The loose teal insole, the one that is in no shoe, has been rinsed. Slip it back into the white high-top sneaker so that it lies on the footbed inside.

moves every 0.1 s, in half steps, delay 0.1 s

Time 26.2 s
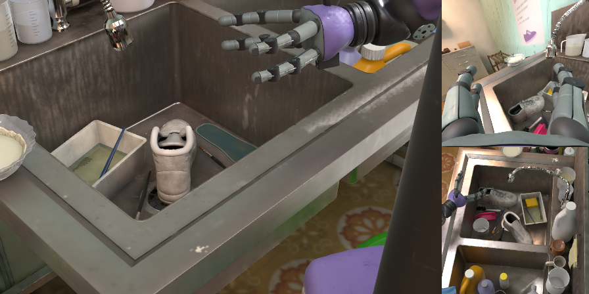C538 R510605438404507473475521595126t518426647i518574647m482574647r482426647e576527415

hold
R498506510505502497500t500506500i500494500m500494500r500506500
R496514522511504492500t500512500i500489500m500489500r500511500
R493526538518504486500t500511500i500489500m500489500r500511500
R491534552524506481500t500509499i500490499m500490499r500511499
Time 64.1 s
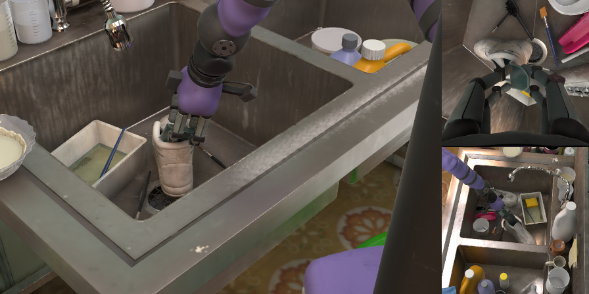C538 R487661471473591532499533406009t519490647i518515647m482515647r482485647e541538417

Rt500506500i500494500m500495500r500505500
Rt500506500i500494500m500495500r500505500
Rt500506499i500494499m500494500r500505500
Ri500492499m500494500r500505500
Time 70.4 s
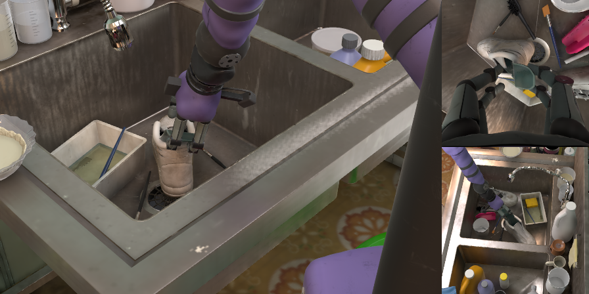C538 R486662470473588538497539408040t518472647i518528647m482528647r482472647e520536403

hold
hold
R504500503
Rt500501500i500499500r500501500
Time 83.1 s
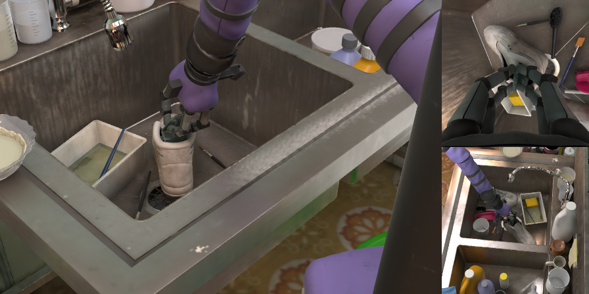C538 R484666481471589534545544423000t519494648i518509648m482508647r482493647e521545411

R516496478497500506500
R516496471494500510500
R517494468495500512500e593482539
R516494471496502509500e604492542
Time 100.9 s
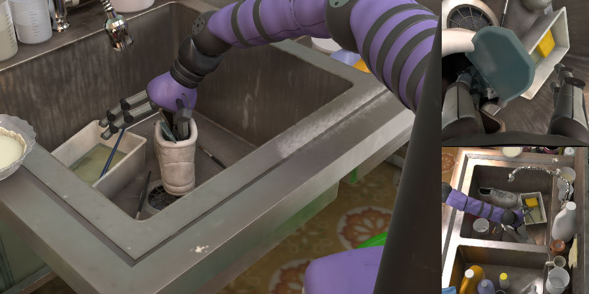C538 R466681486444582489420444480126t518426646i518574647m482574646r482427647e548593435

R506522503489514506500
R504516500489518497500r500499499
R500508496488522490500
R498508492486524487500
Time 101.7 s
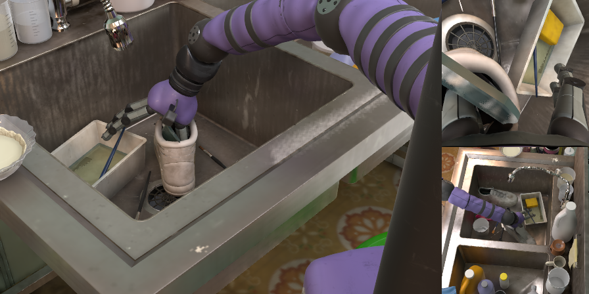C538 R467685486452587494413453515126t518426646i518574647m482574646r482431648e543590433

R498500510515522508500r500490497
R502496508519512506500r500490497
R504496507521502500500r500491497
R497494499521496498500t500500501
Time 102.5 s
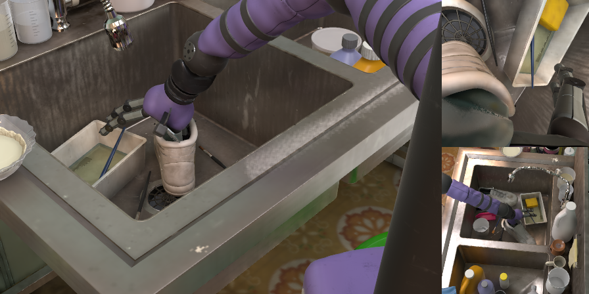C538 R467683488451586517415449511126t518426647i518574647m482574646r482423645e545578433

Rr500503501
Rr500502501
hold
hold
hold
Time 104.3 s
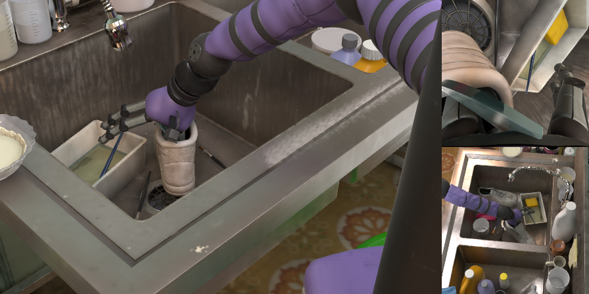C538 R466684486447583515415449485126t518426647i518574647m482574646r482425647e550580435

R499490507524492494500
R500490509523494492500
R502492512523494492500
R500492513523494492500
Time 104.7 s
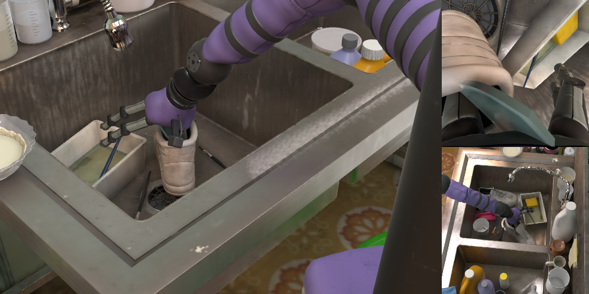C538 R466682489450582527414457471126t518426647i518574647m482574646r482426647e544573432

R501492511520494492500
R501492506512496493500
R499498498
R500498500
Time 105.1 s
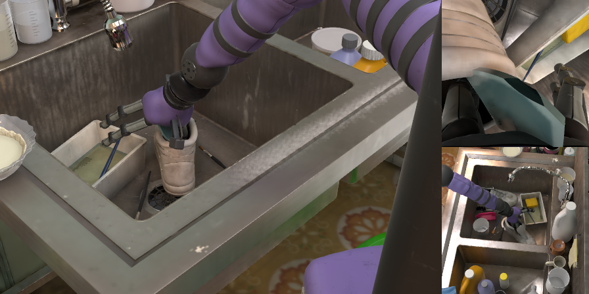C538 R466681490452581534414465462126t518426647i518574647m482574646r482426647e539570430

R501500502
R504498503
hold
hold
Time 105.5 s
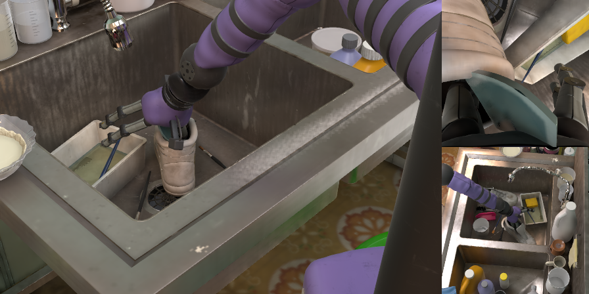C538 R467681491453581535414466463126t518426647i518574647m482574646r482426647e539570430

R500500500
R498500501496498500500
R498496505487498500500
R500494509479496500500
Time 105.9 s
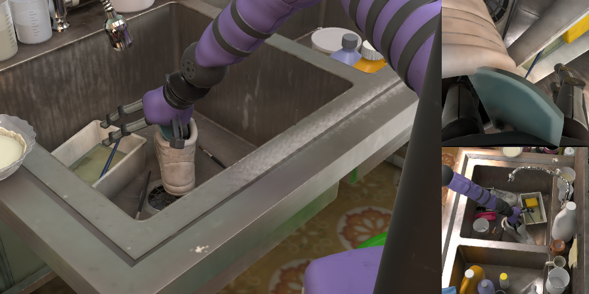C538 R466681491452582532414464463126t518426647i518574647m482574646r482426647e542572431

R500492509476496497500
R497492511474496498500
R496492509475496500500
R499496507481496499500
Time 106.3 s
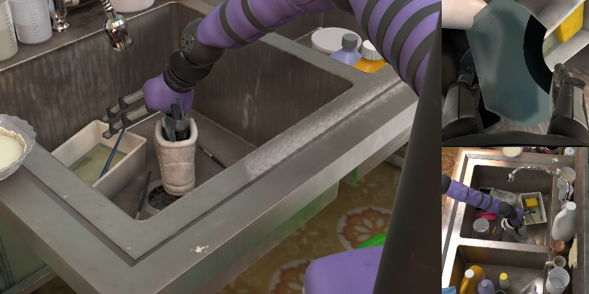C538 R467679493453587515414459468126t518426647i518574647m482574646r482426647e546582434

hold
R497498499
R500498500498500501500
hold
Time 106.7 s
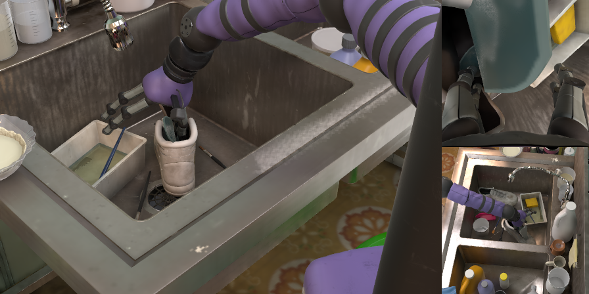C538 R466679493453588509415458470126t518426647i518574647m482574646r482426647e545584434

hold
hold
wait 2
R504498503
hold
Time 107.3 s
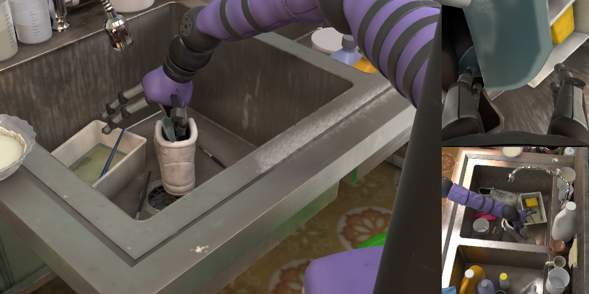C538 R466679493453588508415458470126t518426647i518574647m482574646r482426647e545584434

hold
R500500500
hold
hold
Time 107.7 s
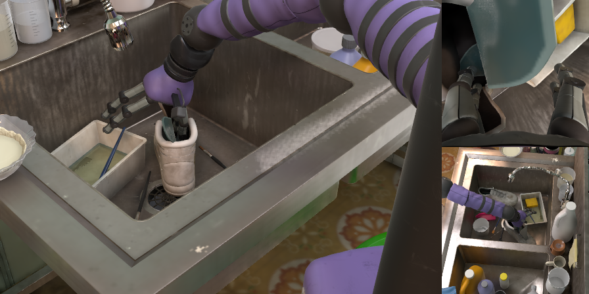C538 R467679494453588509415458470126t518426647i518574647m482574646r482426647e545584434

R501500493494508501500
R499502480488518502500
R500506482486520503500
R501508486483520502500
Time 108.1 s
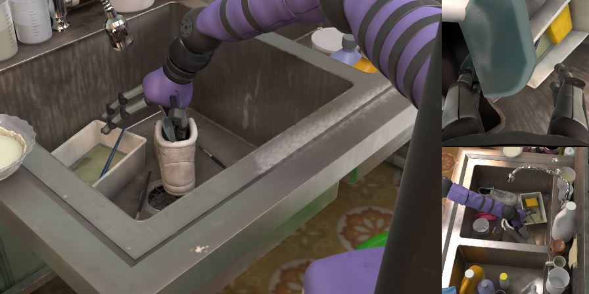C538 R466679491453588507413455480126t518427647i518574647m482574646r482426647e545583434

R504508486480522501500
R502510483482520500500
R501520477487512500500
R501528472491504500500
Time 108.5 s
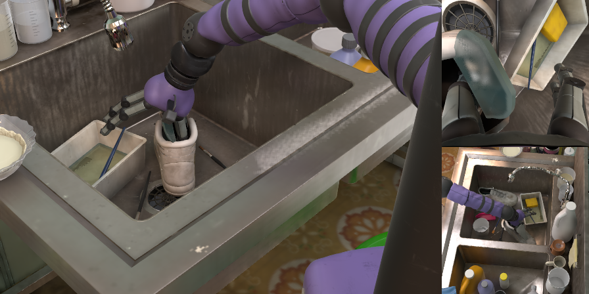C538 R467682488453588503412453500126t518427647i518574647m482574646r482426647e545584434

R501516484497504506500
R497500499505506513500
R497494506508508519500
R497494506509508518500
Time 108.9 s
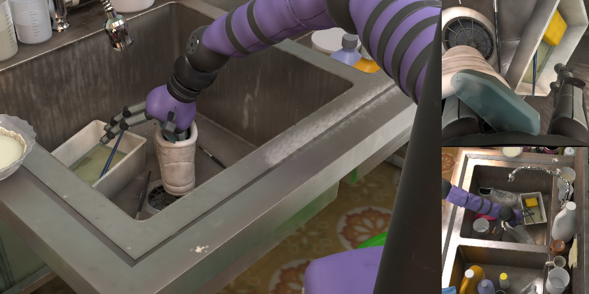C538 R466684485447585505415447503126t518427647i518574647m482574646r482426647e550584435

R499494507515504512500
R498496505522496507500
R500496504524494503500
R500498504525494500500
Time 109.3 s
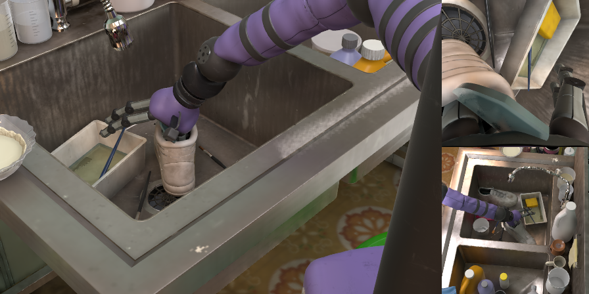C538 R466683487441579515419441497126t519427647i518574647m482574646r482426646e554582436

R500496504526492493500t500499499
R500494504523490488500t500498499
R498494505522490486500
R498492505519490485500
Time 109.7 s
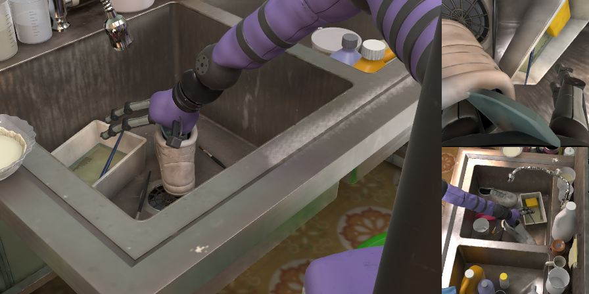C538 R467682489445579526417448482126t518426646i518574647m482574646r482426647e549576434

R497492506516490487500
R498490510512492489500t500501500
R502490512511496490500
R502490512511496490500
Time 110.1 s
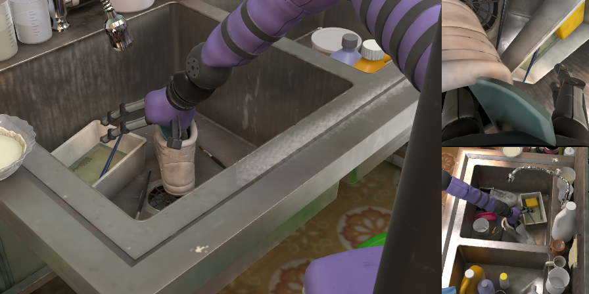C538 R466680491450580532414458470126t518426646i518574647m482574646r482426647e542571431

R502492512511496490500
R502490512509496491500
R501490511493494495500
R503492510477494499500
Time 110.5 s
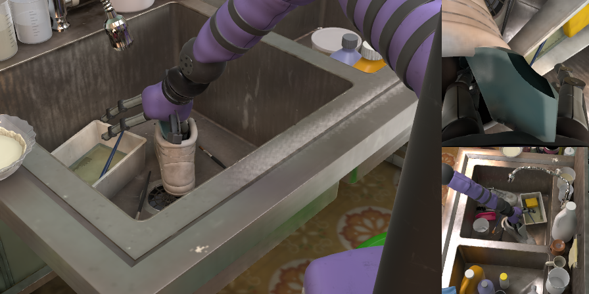C538 R466679493454582535413466465126t518426646i518574647m482574646r482426647e540570430

R505494509470494500500
R501494506469494501500
R502496504479496502500
hold
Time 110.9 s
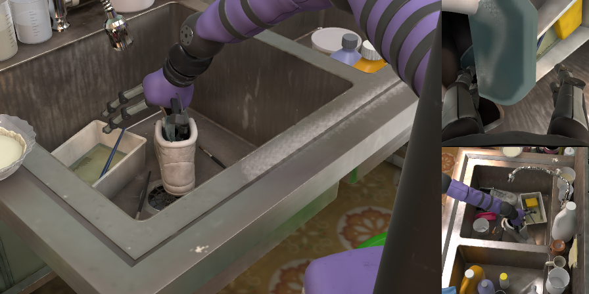C538 R467677494453587515414459470126t518427646i518574647m482574646r482426647e546580434

R500498500t500499500
R498498496
R500498500
R504498503
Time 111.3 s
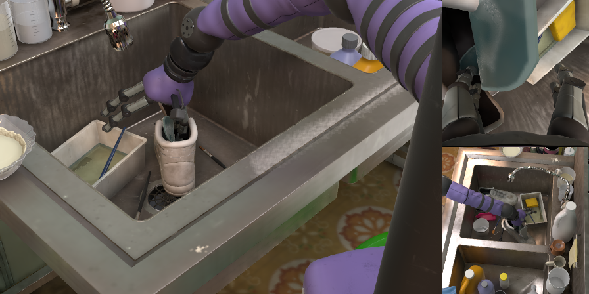C538 R466677493453587513414458470126t518426646i518574647m482574646r482426647e546580434

R504500503
R501500502
R502492499497500499500
R504478491490498498500
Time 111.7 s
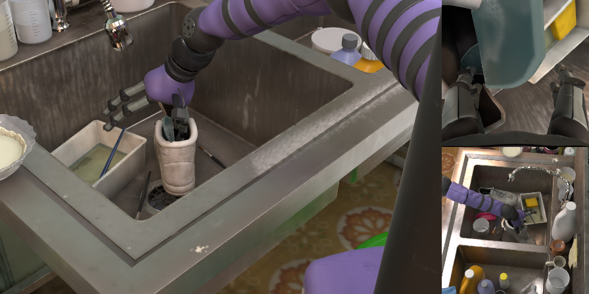C538 R467677494453587513414458470126t518426646i518574647m482574646r482426647e546580434

R508458485486498499500
R510444481483500498500
R513436477485502497500
R509436475490502494500
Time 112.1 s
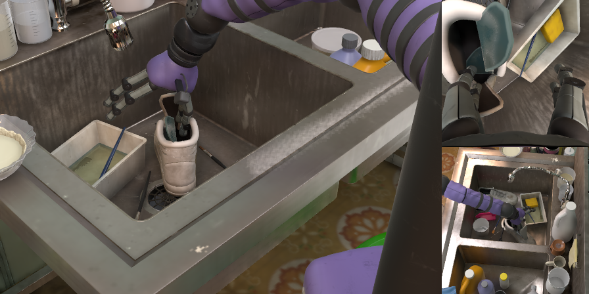C538 R470667491454589504413456475126t518426647i518574647m482574646r482426647e549573433

R508442469499506489500
R514458463507514487500e501414477
R525476462511518487500
R532494463515520490500
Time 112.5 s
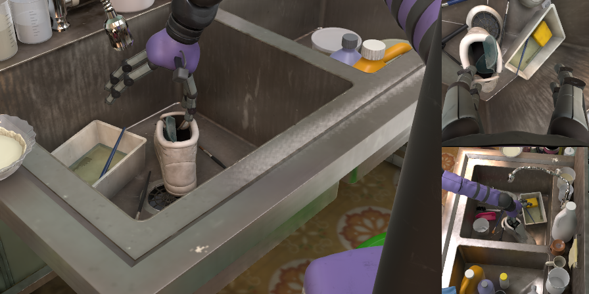C538 R473657484462592508409464482126t518426646i518574647m482574646r482426647e549555429

R531502461516522492500
R533504460516524492500
R535506472514522493500
R527504479512516493500
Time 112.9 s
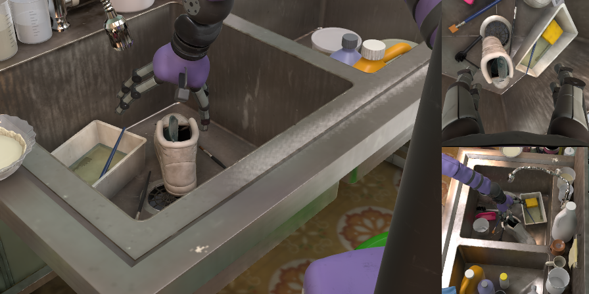C538 R480657476470592525405471494126t518426646i518574647m482574646r482426647e540540418

R519500488508510494500
hold
R503500501500502500500
hold
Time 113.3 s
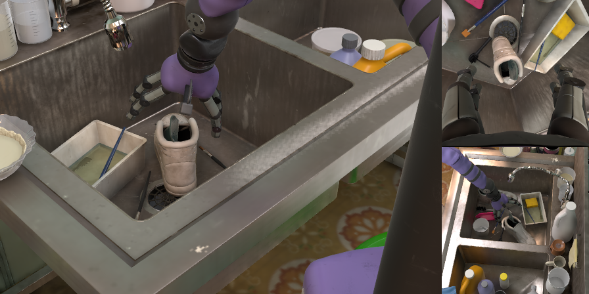C538 R484658474475591531404474499126t518426646i518574647m482574646r482426647e535537414

R499500498
R498500496
hold
R500502500t500506500i500494500m500494500r500505500
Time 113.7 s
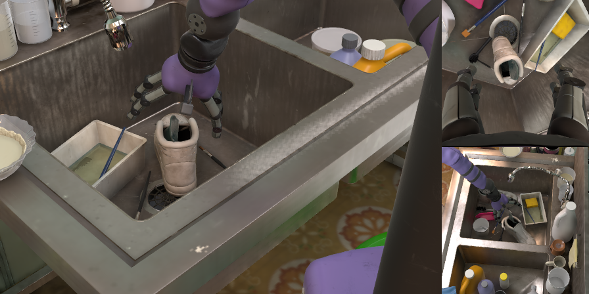C538 R484658474474591531404473499126t518426646i518574647m482574646r482426647e535537414

R499504503501500497500t500512500i500489500m500488500r500511500
R497506504t500512500i500488500m500488500r500511500
R496506502500502496500t500510500i500489500m500489500r500511500
R500508504t500506500i500489500m500489500r500511500
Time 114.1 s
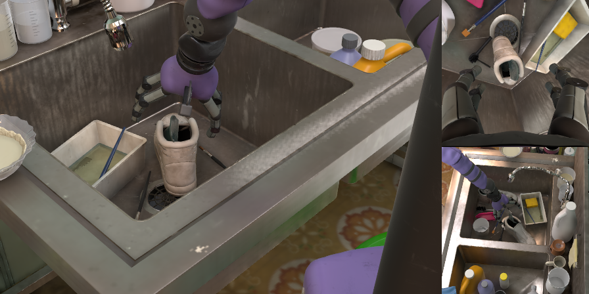C538 R484659475476592532403475499109t518438647i518562647m482562647r482437647e533538413

R498506505t500505500i500489500m500488500r500511500
R500506504501502497500t500505500i500489500m500489500r500511500
R499506503t500506500i500489500m500489500r500511500
R498508501499502498500t500507500i500489500m500488500r500511500
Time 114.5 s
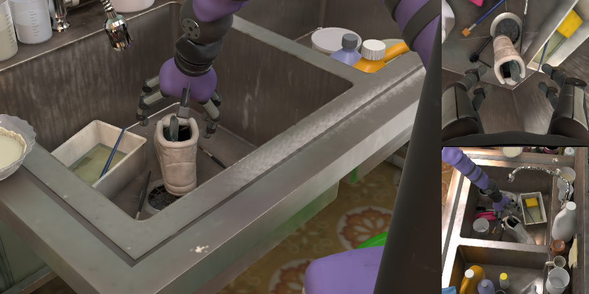C538 R483661475479592532403477500088t518445647i518550647m482548647r482450647e531540413

R502508504498502496500t500508500i500489500m500488500r500511500
R498506505t500509500i500488500m500488500r500511500
R497506504501500497500t500509500i500488500m500488500r500512500
R499508503t500509500i500494500m500495500r500510500
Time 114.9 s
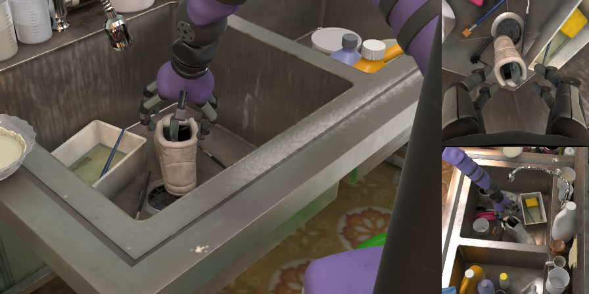C538 R483662476481593532402479502065t518455647i518536647m482535647r482463647e529542414

R499508503t500510500i500495500m500495500r500506500
R499506503502502499500t500512500i500496500r500504500
R499506503t500502500i500495499m500495499r500505499
R496508502t500507498i500485496m500487496r500514496
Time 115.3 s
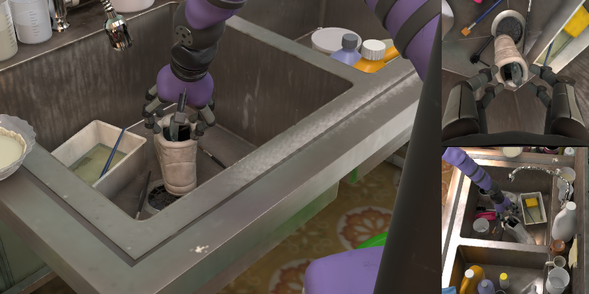C538 R483664477482593533402480502046t518468647i518530647m482529647r482471647e528543414

R500508504499500498500t500504500i500499500m500499500r500500499
R499506503t500508499i500493499m500493499r500507499
R499506503t500501501i500506502m500507502r500493502
R499506503i500505501m500505501
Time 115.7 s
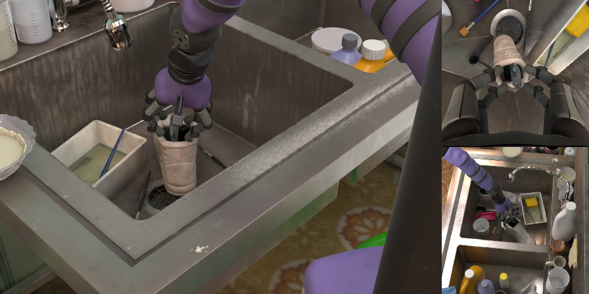C538 R483666478483593532402481502033t518474646i518522646m482522646r482478645e527545415

hold
hold
Ri500501500
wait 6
Rt500505500i500495500m500495500r500505500
hold
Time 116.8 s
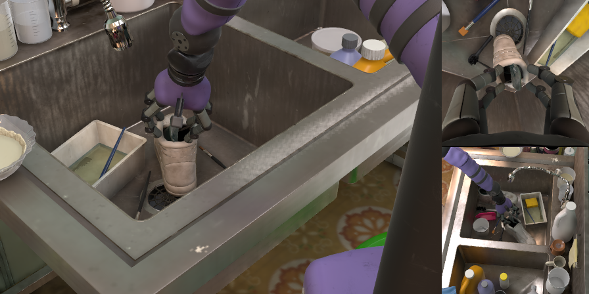C538 R482667478483593532402481502038t518473647i518527647m482527647r482473647e527545415

Rt500505500i500495500m500495500r500505500
Rt500505500i500495500m500495500r500505500
Rt500505500i500495500m500495500r500505500
Rt500505500i500495500m500495500r500505500
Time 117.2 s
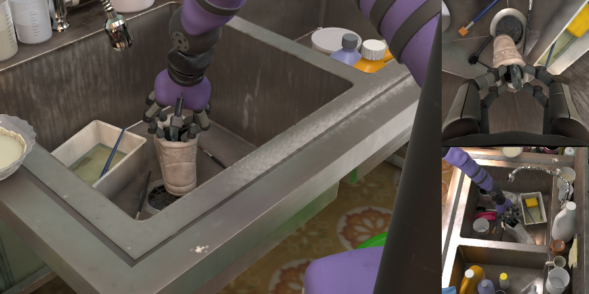C538 R482667478483593532402481502025t518480647i518521647m482521647r482479647e527545415

Rt500505500i500495500m500495500r500505500
Rt500505500i500495500m500495500r500505500
Rt500505500i500495500m500495500r500505500
Rt500505500i500495500m500495500r500505500
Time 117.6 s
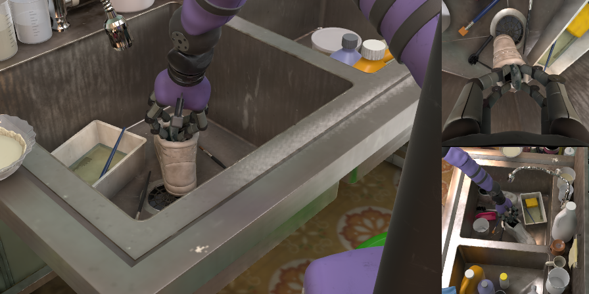C538 R482667478483593532402481502013t518486647i518515647m482515647r482485647e527545415

Rt500505500i500495500m500495500r500505500
Rt500505500i500495500m500495500r500505500
Rt500505500i500495500m500495500r500506500
Rt500505500i500495500m500495500r500506500
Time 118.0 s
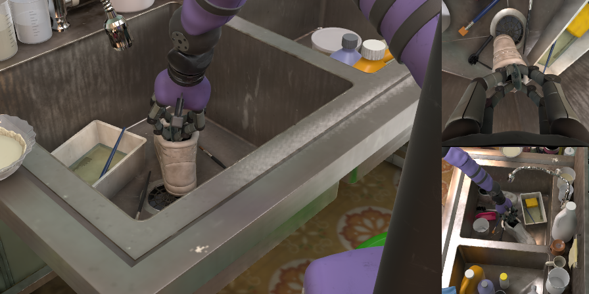C538 R482667478483593532402481502003t518492647i518510647m482510647r482491647e527545415

Rt500506500i500494500m500495500r500506500
Rt500507499i500493499m500494499r500507499
Rt500503499i500496499m500492499r500508499
Rt500503498r500508498
Rt500511495i500486494m500488494r500513494
Rt500518492i500478489m500479489r500521488
Rt500522489i500471485m500473484r500528483
hold
Ri500472485
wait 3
R498500501497486499500
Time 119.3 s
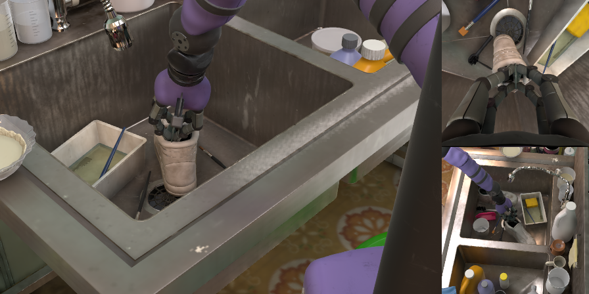C538 R482667478483593532402481502000t518493648i518509648m482508648r482493648e527545415

R496500500494470497500
R496500502493466495500
R495498503494466497500
R494498501494466497500
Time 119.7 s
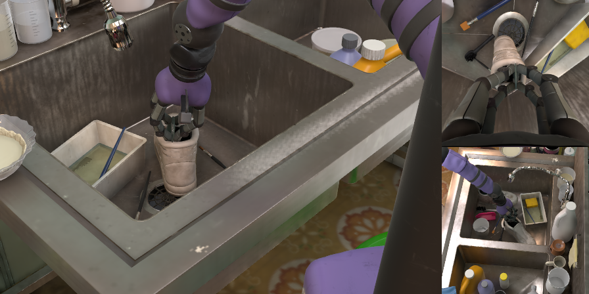C538 R481667478480595524403484482000t519493648i518509648m482508648r482493648e537549422

R496498502493466495500
R494500501493466495500
R495500503494466497500
R496498502492466497500
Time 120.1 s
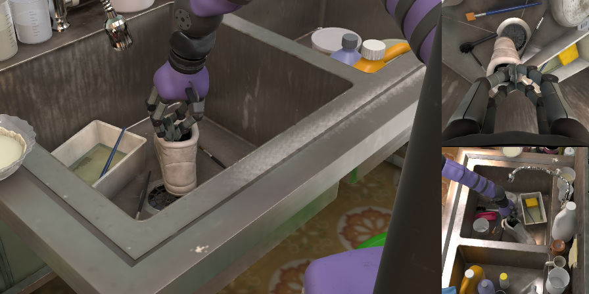C538 R480667478478597514410485458000t519493648i518509648m482508648r482493648e543555427

R496498502491466496500
R495500503493466495500
R494500501494466497500
R494498501494466497500
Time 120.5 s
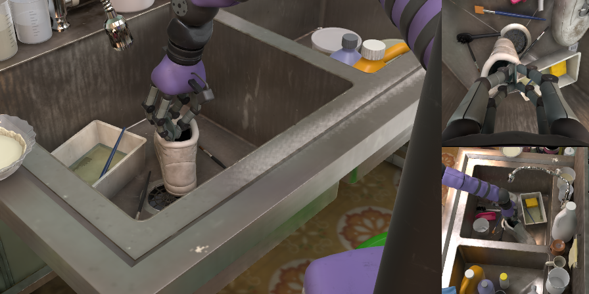C538 R479666478479598502424485437000t519494648i518509648m482508648r482494648e546562430

R496498500495466496500
R496498497500466496500
R503496496505466497500
R504496495508466498500
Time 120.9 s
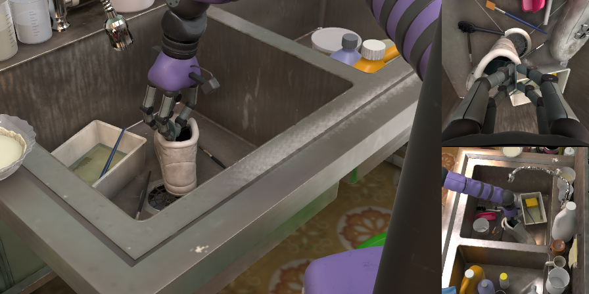C538 R479666478482598495443486419000t519494648i518509648m482508648r482494648e545566431

R504494495508466498500
R504494495508466498500
R506496494509466500500
R506496494509466500500
